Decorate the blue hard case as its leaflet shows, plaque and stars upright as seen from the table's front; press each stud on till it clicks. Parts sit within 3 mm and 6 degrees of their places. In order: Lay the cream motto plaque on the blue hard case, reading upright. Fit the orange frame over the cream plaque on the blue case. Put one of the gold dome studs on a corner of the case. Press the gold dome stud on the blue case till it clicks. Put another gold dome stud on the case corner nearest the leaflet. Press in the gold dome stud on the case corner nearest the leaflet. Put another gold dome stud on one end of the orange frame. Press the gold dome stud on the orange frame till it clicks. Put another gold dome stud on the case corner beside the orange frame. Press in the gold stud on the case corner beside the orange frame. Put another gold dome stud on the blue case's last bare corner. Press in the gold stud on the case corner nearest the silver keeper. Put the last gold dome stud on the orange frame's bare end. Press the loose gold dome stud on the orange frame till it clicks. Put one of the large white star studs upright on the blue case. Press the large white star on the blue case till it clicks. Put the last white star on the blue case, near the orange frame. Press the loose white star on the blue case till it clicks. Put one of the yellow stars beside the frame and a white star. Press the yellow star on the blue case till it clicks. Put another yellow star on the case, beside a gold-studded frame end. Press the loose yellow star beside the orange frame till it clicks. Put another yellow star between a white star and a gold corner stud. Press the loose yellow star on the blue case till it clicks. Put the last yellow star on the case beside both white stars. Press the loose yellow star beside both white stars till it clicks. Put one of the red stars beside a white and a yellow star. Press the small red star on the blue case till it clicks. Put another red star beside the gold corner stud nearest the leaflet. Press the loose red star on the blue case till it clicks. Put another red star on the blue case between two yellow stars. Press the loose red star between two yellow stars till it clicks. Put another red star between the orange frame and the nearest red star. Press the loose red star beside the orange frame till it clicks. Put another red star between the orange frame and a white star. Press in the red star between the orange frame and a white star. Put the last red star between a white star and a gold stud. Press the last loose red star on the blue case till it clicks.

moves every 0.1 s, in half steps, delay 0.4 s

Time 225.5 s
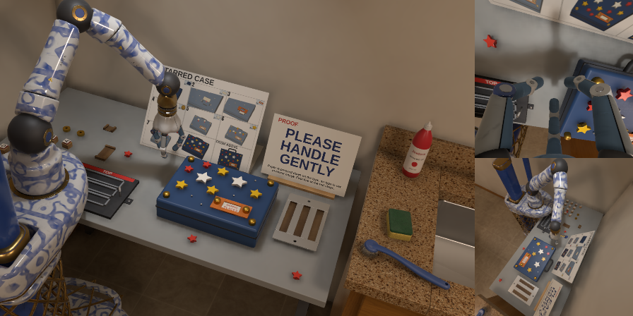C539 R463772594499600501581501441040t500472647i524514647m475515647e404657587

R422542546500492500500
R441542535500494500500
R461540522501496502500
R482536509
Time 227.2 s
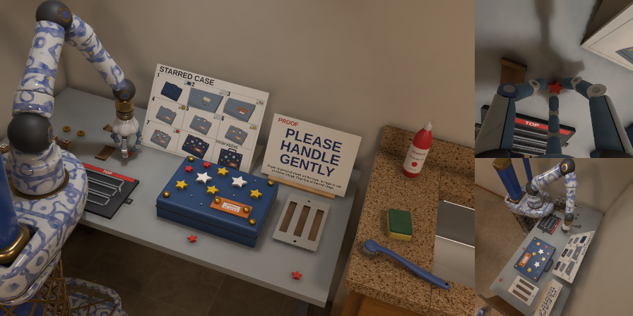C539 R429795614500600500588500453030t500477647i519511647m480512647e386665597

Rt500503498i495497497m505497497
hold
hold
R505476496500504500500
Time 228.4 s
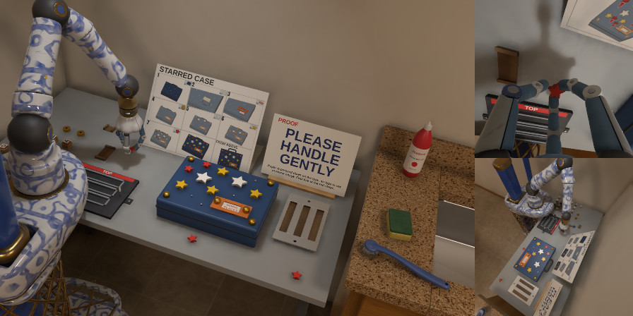C539 R435784606501600501580500440019t500482646i515508647m485509646e387657591

R594466402500568500500e556510495
R597468409500566500500
R602468416500564500500
R602474423501556502500
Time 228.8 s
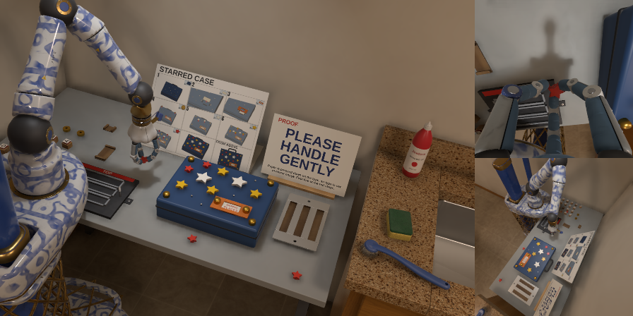C539 R449776582501600503544502410019t500482646i515508647m485509646e395652584

R597482429501548502500
R581502441500536500500
R560520457499524498500
R533530477500512497500
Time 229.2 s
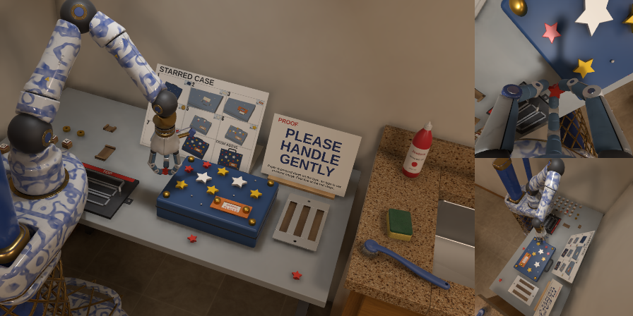C539 R470768561502600503495503400019t500482646i515508647m485509646e410655582

R512532493
R502520499
hold
hold
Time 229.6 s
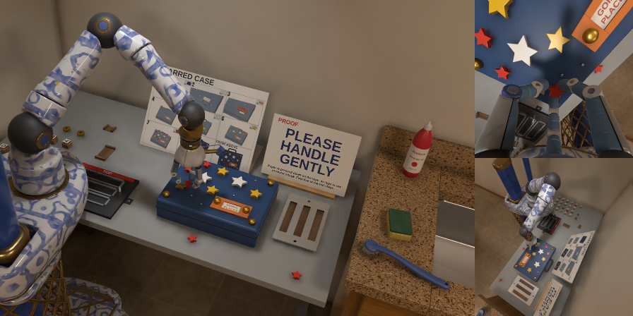C539 R488768548501600503466503406019t500482646i515508647m485509646e426664580

hold
R501504502496500501500
R502508499494500502500
R500510500
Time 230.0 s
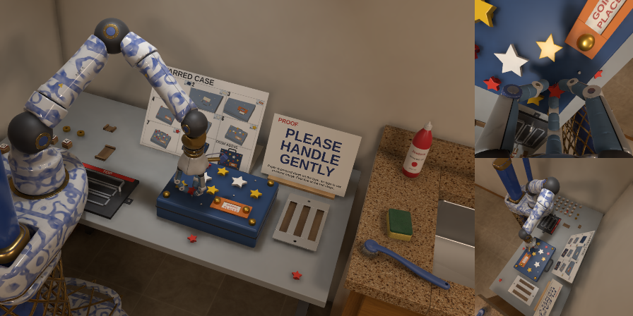C539 R490772547502600504465504406019t500482646i515508647m485509646e429666579

R500510500
R500508500
R500508500
hold
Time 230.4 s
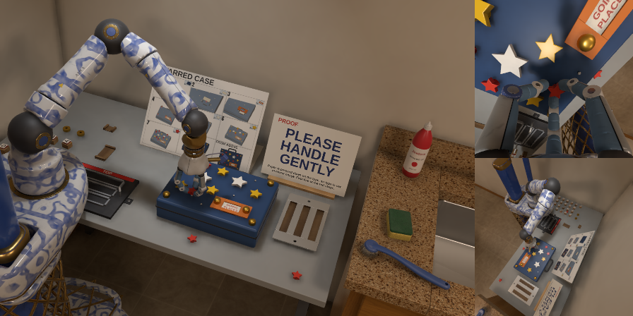C539 R490773547501600501465502406019t500482646i515508647m485509646e429668581

hold
hold
Rt500502499i498499499m502499499
Rt500499500i499500500m501500500
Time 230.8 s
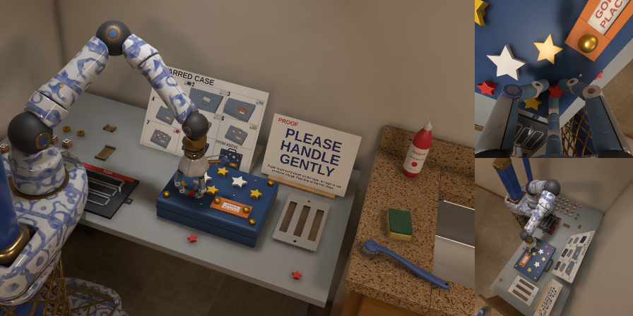C539 R490775547501600501465501406019t500482646i515508647m485508646e430669581

Ri501500500m499500500
Rt500498500i502501500m499501500
Rt500498500m498501500
Rt500497500i503502500m497502500
Rt500497500i504503500m496502500
Rm497502500
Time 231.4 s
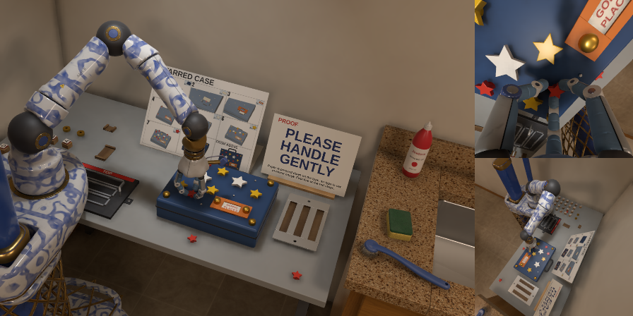C539 R490776547501600501465501406021t500481646i515509647m484509647e430669581

Rt500498500
hold
Ri501500500
R500500500
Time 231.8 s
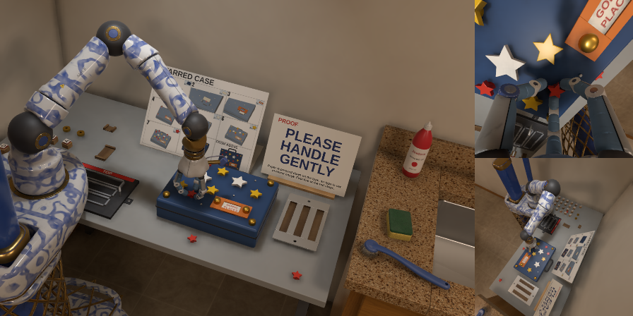C539 R490776547501600501465501406027t500478646i518511647m481511647e430669581

R500492500e496504505
R500478500
R507474500
R519482498
R524492499
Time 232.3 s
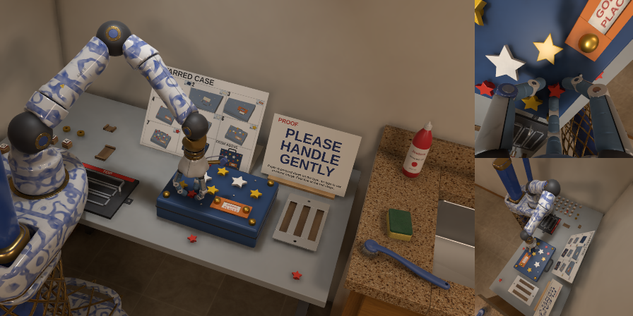C539 R490775547501600501465501406032t500476646i521512647m480512647e430669581

R520502500
R512510499
R503514500
R497516500500500500500
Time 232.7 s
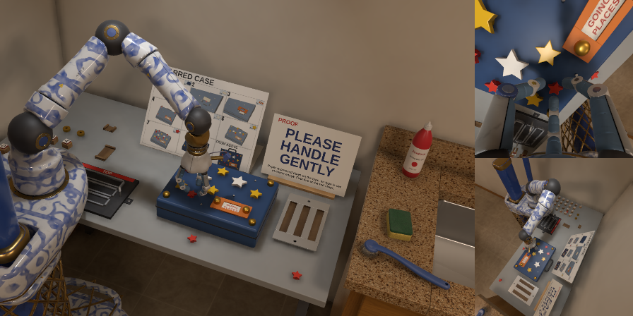C539 R493771547501600501465501406032t500476646i521512647m480512647e430668581

R496518501
R497518500m498501502
R500516500m496502503
Rm495502504
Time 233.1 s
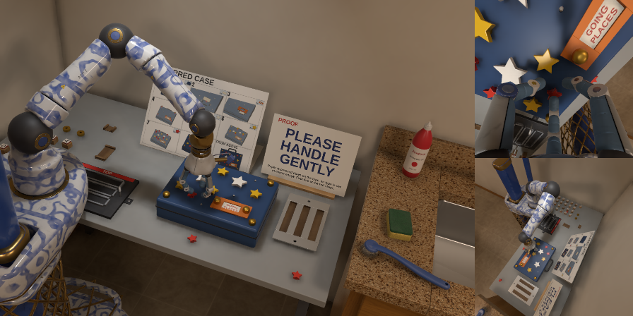C539 R495773547501600501465501406031t500476646i521512647m480512646e432670581

Rm494503505
Rm493503505
R500498503500498500500m493504506
R495472506500496497500m492504506
R475458517500486497500m492504505
R445460534500468497500m500500499
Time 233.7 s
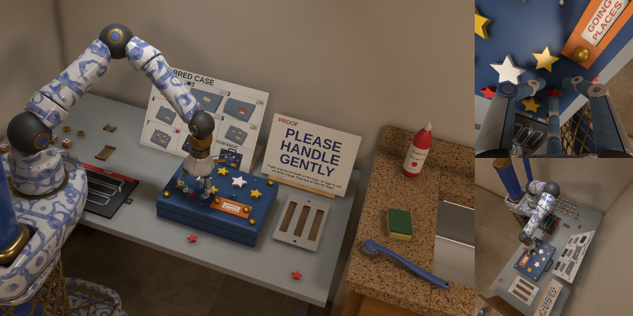C539 R494774546500600501465501406030t500476646i521512647m483510643e432671581

R423476554499452498500m503498498
R404492568499436498500m504498497e408446507
R394502572499426498500
R394508572499420498500
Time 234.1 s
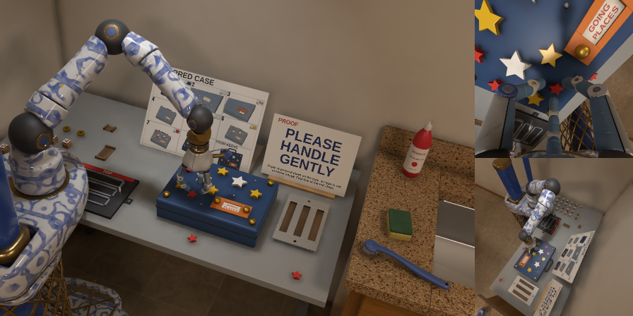C539 R492769548501600501470501405035t500476646i521512647m476514649e428666581

R401512568498418497500
R403514564498418497500
R405514560498418497500
R407512556496420498500
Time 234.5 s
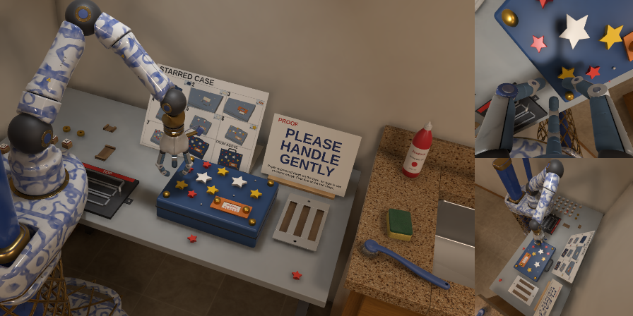C539 R472766562503600501516501401032t500476646i521512647m479512647e408654581

R407512553496420498500
R406512551496418498500
R406512548496418498500
R405512547496420498500
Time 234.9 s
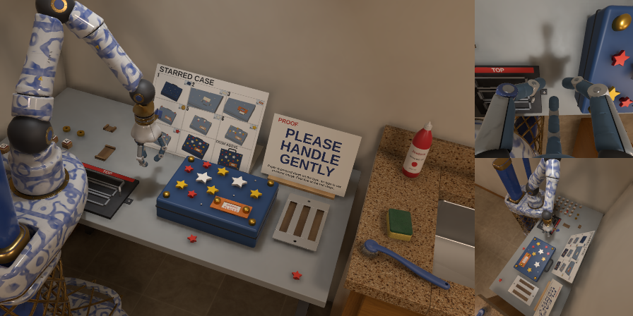C539 R450769577506600502571497430032t500476646i521512647m479512647e393645575

R403514544496420498500
R398514544495420496500
R394514542495420496500
R389514539493420498500
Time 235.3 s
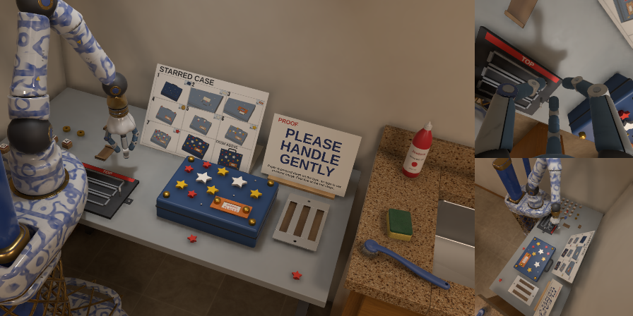C539 R429772588507600502599493486032t500476646i521512647m479512647e384641570

R385514540493422498500e437512503
R379514542493424498500
R382514539494432499500
R395514534496446498500
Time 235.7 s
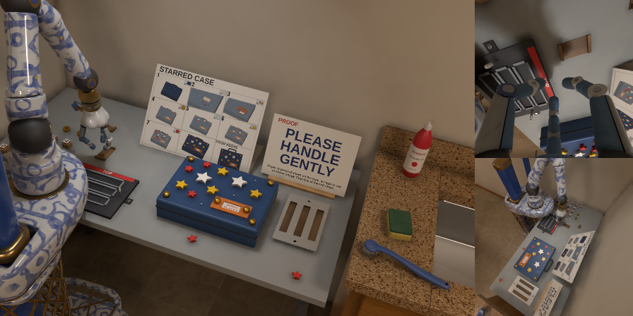C539 R407775598510599502588490547032t500476646i521512647m479512647e374642569

R415512530497464500500
R433508524498482501500
R456512515
R482522506
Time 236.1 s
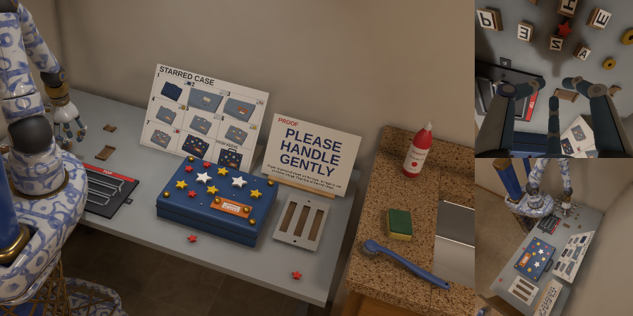C539 R381779607511599503548492588032t500476646i521512647m479512647e359645570

R498532501
R504540499
R502536499
R500526500
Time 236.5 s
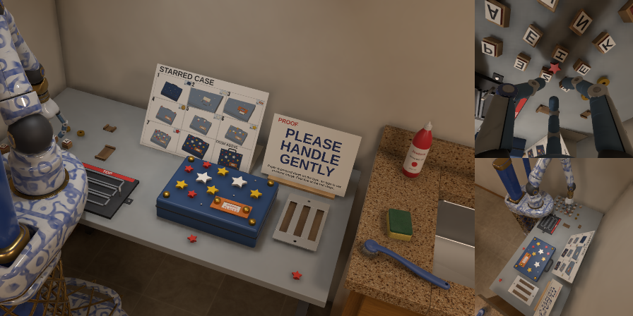C539 R366781613512599503531494595032t500476646i521512647m479512646e350649571

R502516499
hold
hold
hold
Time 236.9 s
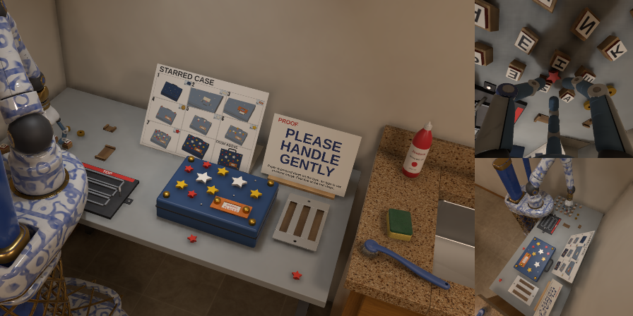C539 R366789613512599503532494595032t500476646i521512647m479512647e350654577

R498510501494502502500
R498520501489504506500
R498522501492502506500
R499516498
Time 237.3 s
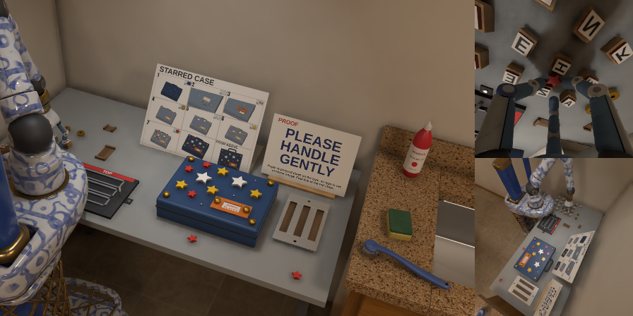C539 R366791613512599503532493595032t500476646i521512647m479512647e350655579

R499508498
hold
hold
R500500500t500502500i497498500m502498500
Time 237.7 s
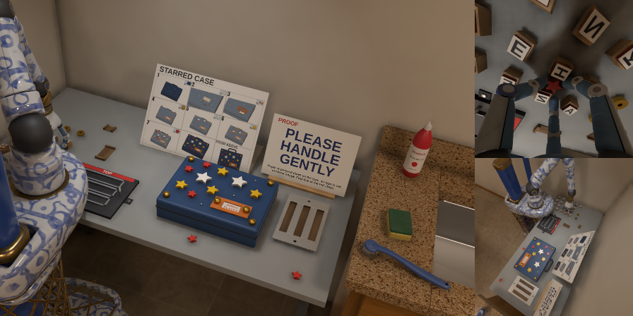C539 R365795613509600498533499594032t500476646i521512647m479512647e352658583

Rt500505500i495497500m504497500
hold
Rt500505500i495497500m504497500
Rt500505500i495497500m505497500
Rt500505500i495497500m505497500
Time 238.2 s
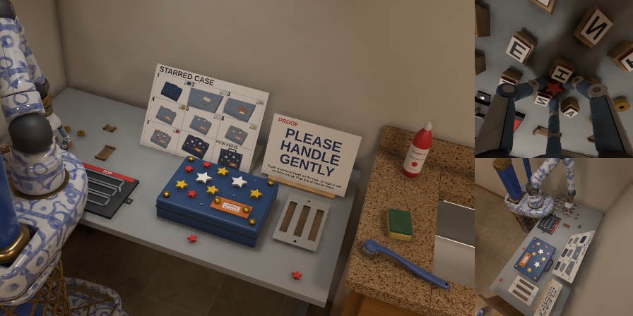C539 R365796613508600498533499594031t500476646i520512647m480512647e352659584

Rt500499500i499500499m506496499
Rt500503498i495497497m505496497
Ri494496497
hold
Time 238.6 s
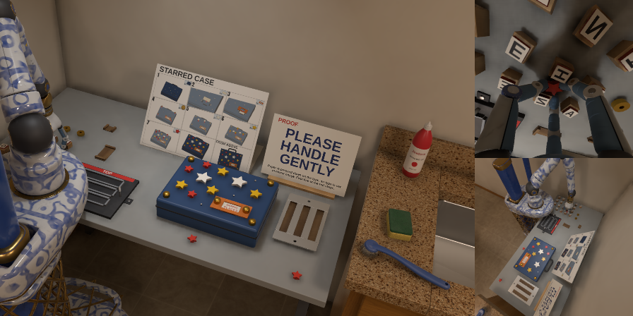C539 R365796613508600498533499594021t500482647i515509647m483510647e352659584

hold
R500486503
R501472504
R500460503
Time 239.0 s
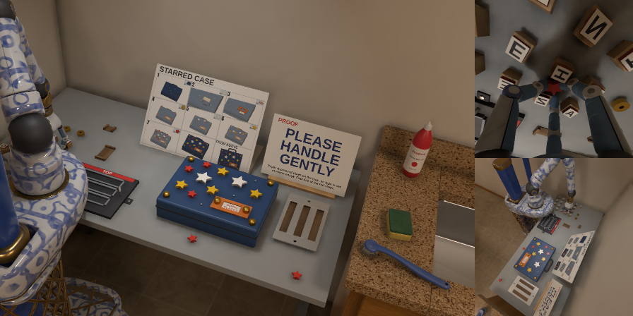C539 R365796613508600498533499594019t500483646i515509647m484510647e352659584

R498452501
R501448502
R506446501499502498500
R518444497499504498500
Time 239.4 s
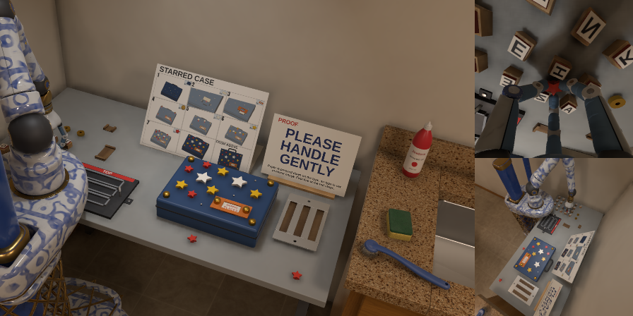C539 R365793613508600498533499594019t500483646i514508647m484509647e352657582

R535442493500508500500
R571448484500516500500
R603460477500522500500
R621472474500528500500e552478486
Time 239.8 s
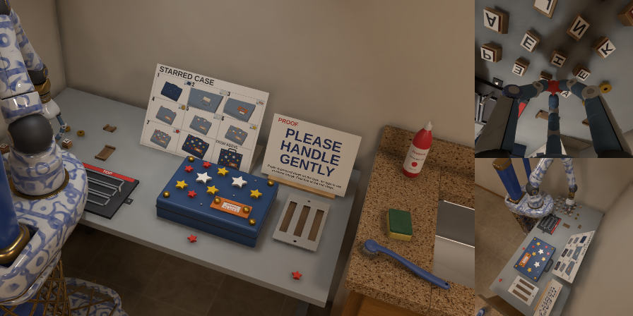C539 R365782614508600498534499594019t500482646i514508647m484509647e353650574

R628480471500532500500e549486495
R631486468500536500500e551492504
R633490467500538500500e550498513
R631492464500540500500
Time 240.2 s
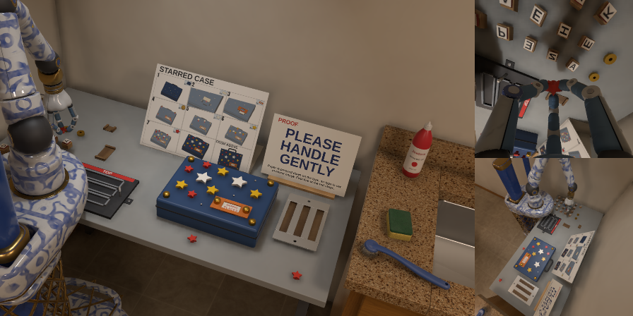C539 R380771610507600498544499590019t500482646i514508647m484509647e363642566

R630494457499540498500i496496497m505498498
R627494449499542498500
R623494444499542498500
R621492438499542498500
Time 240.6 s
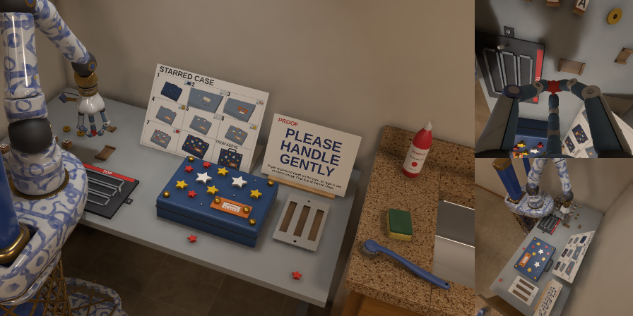C539 R408767603505600497566500575019t500482646i514508647m484509647e375640566

R616494432499542498500
R610494424499542498500
R607494416499542498500e562522513
R604492412499542498500
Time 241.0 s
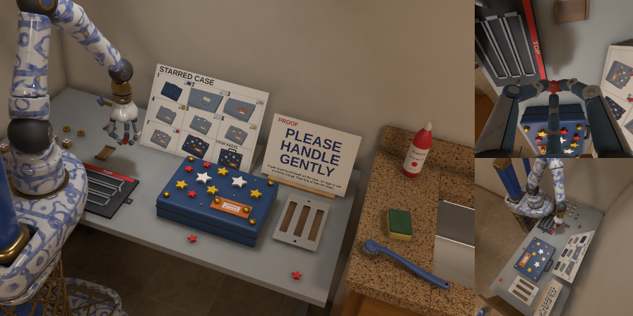C539 R436765592502600495586500551019t500482646i515508647m484509647e387641570

R598494408499540498500
R594496406499536498500
R593498407496532498500
R588504408496530498500
